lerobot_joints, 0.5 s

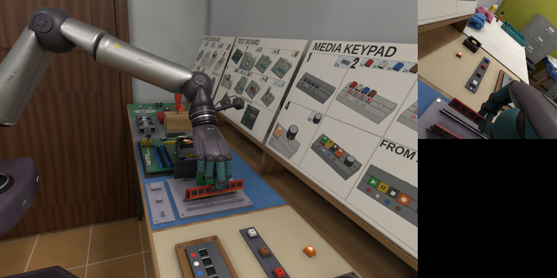R joints -6 39 -29 73 -25 61 85, 604 -238 63, 1 -8 -100, 0 -100 8, 0, tips 16 40 124, 24 54 125, 7 54 125, -10 42 56, -22 42 51. Torso joints 506. Base. Camera 404 -673 372, 34 86 -38, 94 -34 6
{"j1.pos": -6.1, "j2.pos": 39.0, "j3.pos": -29.2, "j4.pos": 73.2, "j5.pos": -25.1, "j6.pos": 61.2, "j7.pos": 85.2, "grip.pos": 0, "thumb_x.pos": 15.6, "thumb_y.pos": 40.2, "thumb_z.pos": 124.0, "index_x.pos": 24.3, "index_y.pos": 53.8, "index_z.pos": 125.0, "middle_x.pos": 7.3, "middle_y.pos": 53.5, "middle_z.pos": 125.3, "ring_x.pos": -10.3, "ring_y.pos": 42.0, "ring_z.pos": 56.1, "little_x.pos": -21.9, "little_y.pos": 42.0, "little_z.pos": 51.0, "t1.pos": 506.1, "forward.pos": 0.0, "left.pos": 0.0, "turn_left.pos": 0.0}

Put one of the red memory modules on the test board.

{"j1.pos": -18.5, "j2.pos": 20.7, "j3.pos": -33.1, "j4.pos": 96.1, "j5.pos": -40.6, "j6.pos": 38.0, "j7.pos": 88.6, "grip.pos": 0, "thumb_x.pos": 17.3, "thumb_y.pos": 60.7, "thumb_z.pos": 115.2, "index_x.pos": 21.0, "index_y.pos": 44.9, "index_z.pos": 121.3, "middle_x.pos": 5.5, "middle_y.pos": 41.9, "middle_z.pos": 119.3, "ring_x.pos": -10.0, "ring_y.pos": 41.8, "ring_z.pos": 56.3, "little_x.pos": -21.2, "little_y.pos": 41.3, "little_z.pos": 51.5, "t1.pos": 506.1, "forward.pos": 0.0, "left.pos": 0.0, "turn_left.pos": 0.0}
